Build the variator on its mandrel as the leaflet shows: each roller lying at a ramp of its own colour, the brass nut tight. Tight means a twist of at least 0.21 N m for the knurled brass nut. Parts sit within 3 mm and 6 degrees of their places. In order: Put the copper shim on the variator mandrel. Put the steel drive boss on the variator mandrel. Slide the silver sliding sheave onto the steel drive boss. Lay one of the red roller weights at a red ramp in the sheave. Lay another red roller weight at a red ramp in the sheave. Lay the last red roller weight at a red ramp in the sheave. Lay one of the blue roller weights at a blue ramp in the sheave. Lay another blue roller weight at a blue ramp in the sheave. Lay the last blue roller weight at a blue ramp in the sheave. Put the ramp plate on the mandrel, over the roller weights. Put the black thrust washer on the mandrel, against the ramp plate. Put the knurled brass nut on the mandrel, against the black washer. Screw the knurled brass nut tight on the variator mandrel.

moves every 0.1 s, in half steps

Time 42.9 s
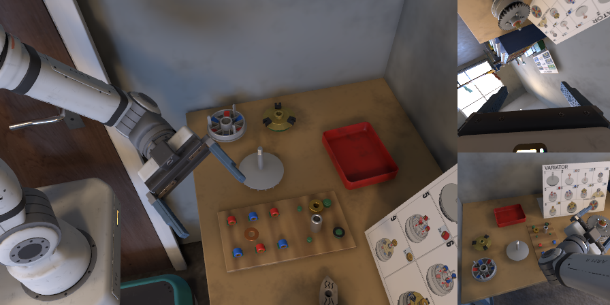C551 R481633328563506422573461556110e393560339

R500500500500500500460
R500504504516500495460
R502510512538500489460
R505516520559504482460
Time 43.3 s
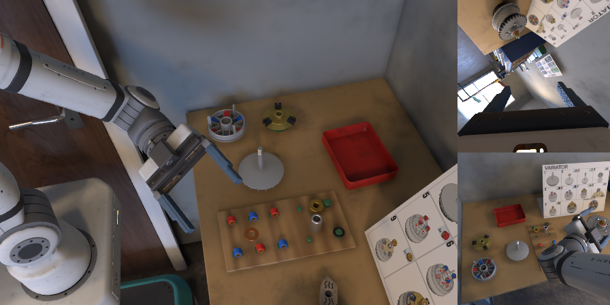C551 R481635330563517424571447547092e390560338

R507520524573508480460
R507522526581512479460
R505522526583516481463
R505522528583522483500
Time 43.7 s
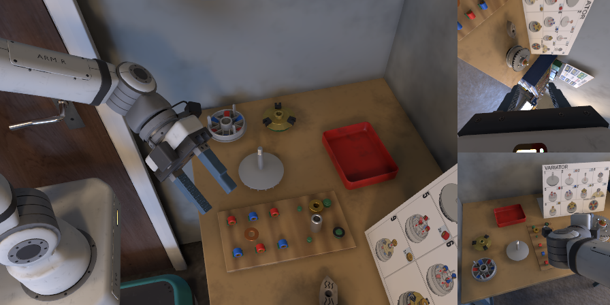C551 R482640335561549438563422500056e381561332

R507522528582528487500
R507522528580532489500
R507520528580534493500
R507520526578538497500
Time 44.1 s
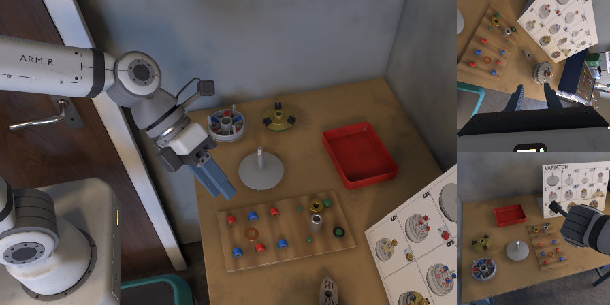C551 R484644341553576462550436441041e375561331

R507522526576542501500
R507522526572546506500
R507522526570548510500
R507518524562542512500
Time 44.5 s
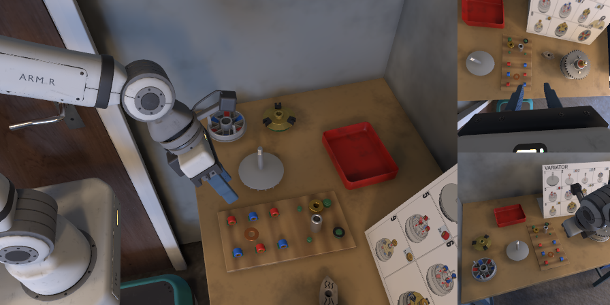C551 R485649346541591491524480405041e377561334

R507514520550534512500
R502510512532522511500
hold
hold
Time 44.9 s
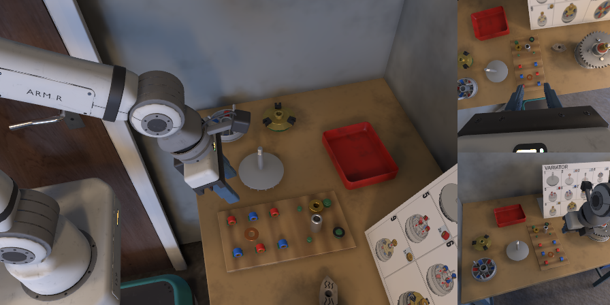C551 R486651348535593504512500401041e380561335

R498500502500500500500
hold
R500502500
R500508500e500508500
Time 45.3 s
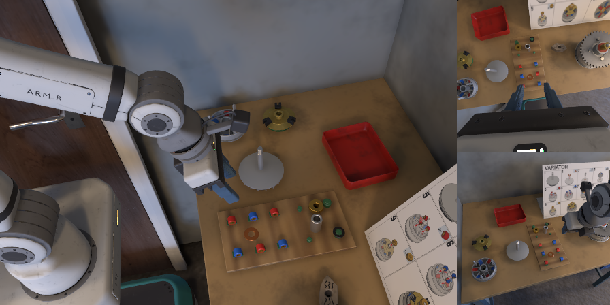C551 R486651349535593504512500401041e380561335

R500522500e498522500
R500536500e498536500
R500546500e502542500
R500552500e504542500
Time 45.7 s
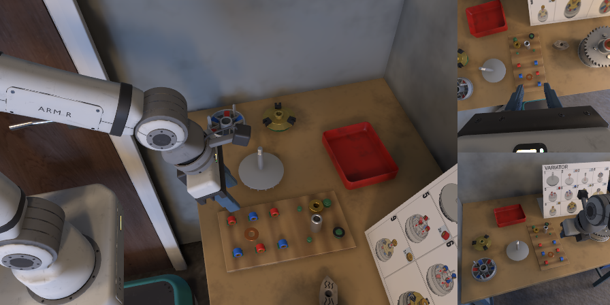C551 R486660349535593504512500401041e380567335

R500548500e502542500
R500544500e500542500
R500540500e498542500
R500540500e498542500
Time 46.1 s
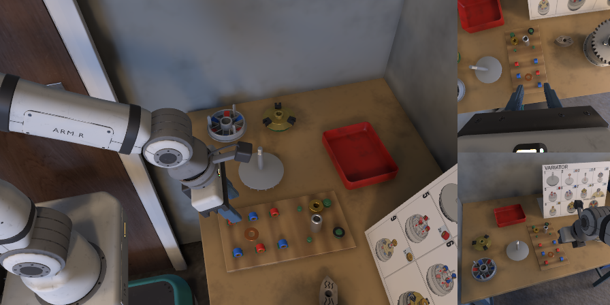C551 R486669349535593504512500401041e381576336

R500542500e498542500
R500542500e498542500
R500540500e498542500
R500540500e498542500
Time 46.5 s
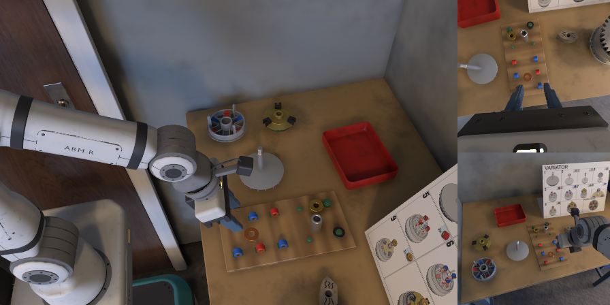C551 R486678349535593504512500401041e381585336

R500536500e496542500
R500524500e494536500
hold
hold
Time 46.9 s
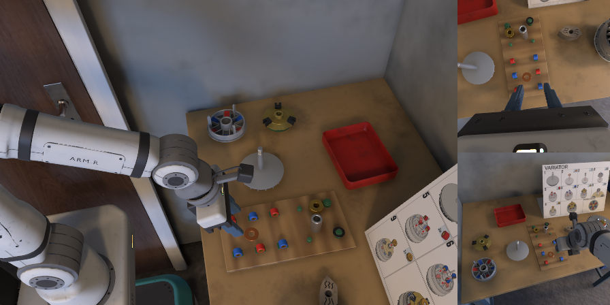C551 R486682349535593504512500401041e380593335

hold
hold
hold
R506522508494486512496
R513544516489472524500
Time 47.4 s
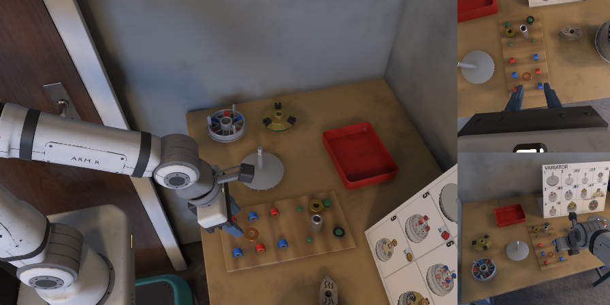C551 R486684349532595504516499401041e383592336

R523570525485460535500
R523578529487454538500
R521572525491460534500
R515554518495470524500
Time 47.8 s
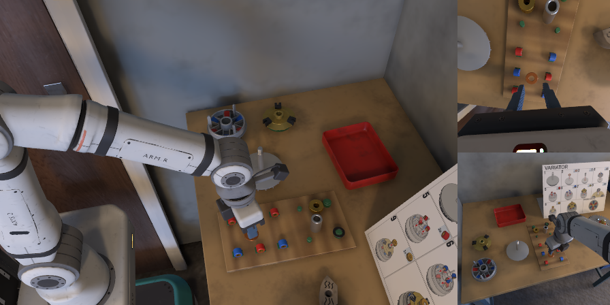C551 R491699355506600501545498411037e408594340

R504528508498484512500
hold
R500500500
hold
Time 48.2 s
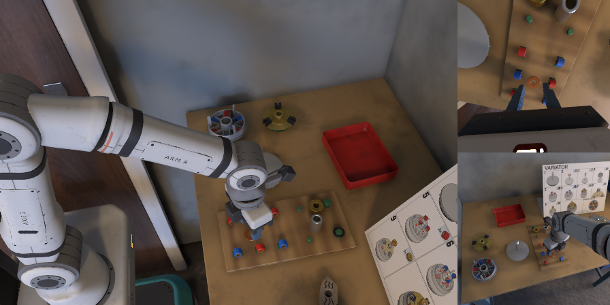C551 R492703356500600500551500414037e414595341

hold
hold
R500520500
R500538500
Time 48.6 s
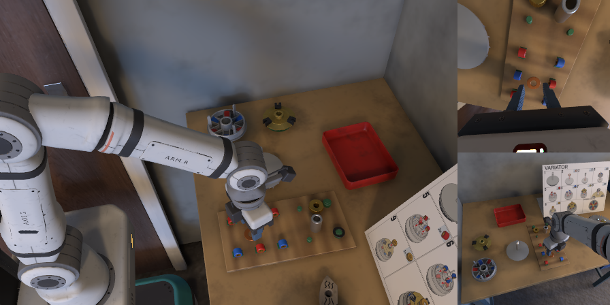C551 R492704356500600500551500414037e415596341

R500536500
R498522500
R500510500
hold
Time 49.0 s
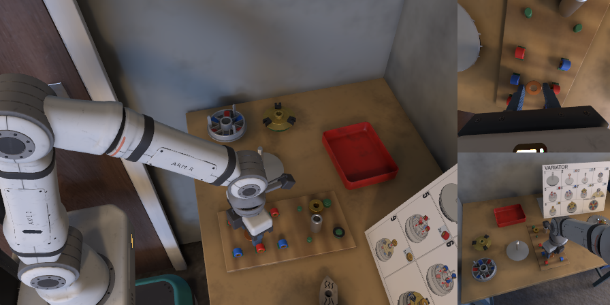C551 R492710356500600500551500414037e418596342

hold
R500502500500500500463
hold
hold
hold
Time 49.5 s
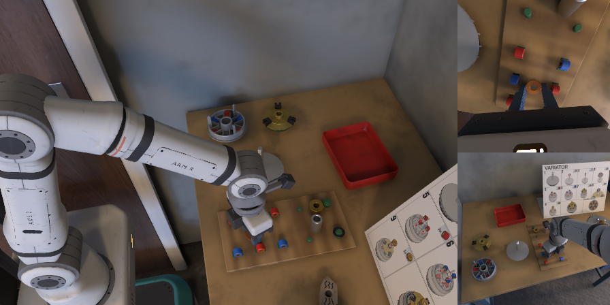C551 R492710356500600500551500414031e418596342

R500498502
R500472506
R502442514
R505418542
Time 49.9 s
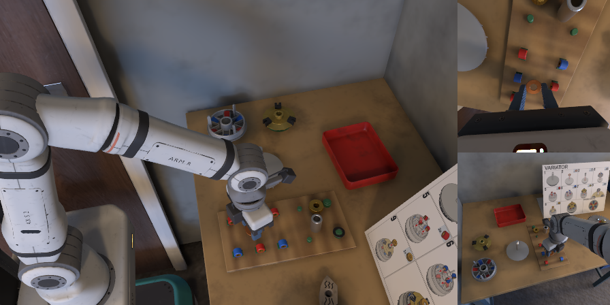C551 R492704357500600500551500414031e415596342

R512412572
R515418594
R516430606500502502500
R516444616
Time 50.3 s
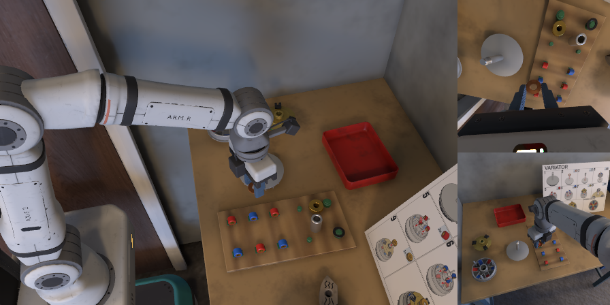C551 R495686375500600499550499414031e413595346

R516460616502502500500
R513486596
R510508570502502500500
R507512538
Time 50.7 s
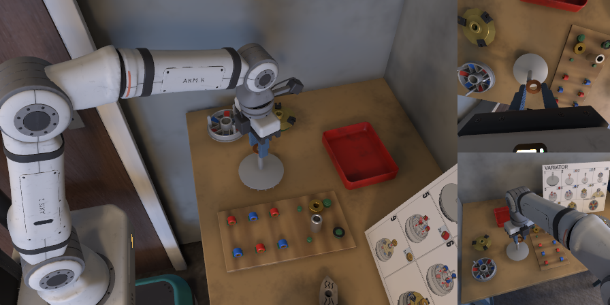C551 R497682396500600500549500413031e419598353

hold
hold
hold
R498506498
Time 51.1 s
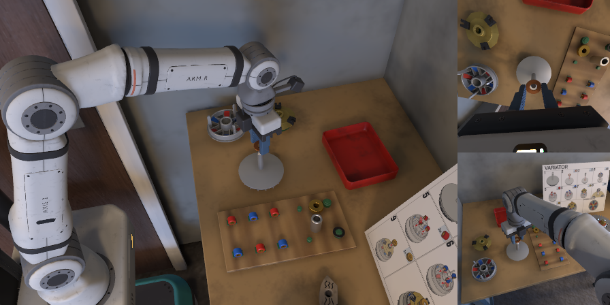C551 R498683397500600500549500413031e420599354

R496510496
R498520498
R500530498
R500538500
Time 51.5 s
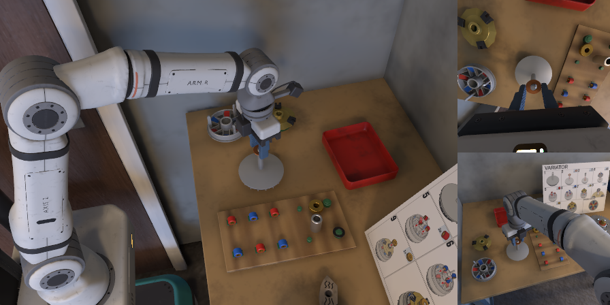C551 R497686397500600500549500413031e421599354

R500542500500500498500
R498554498
R500562498
R500552498
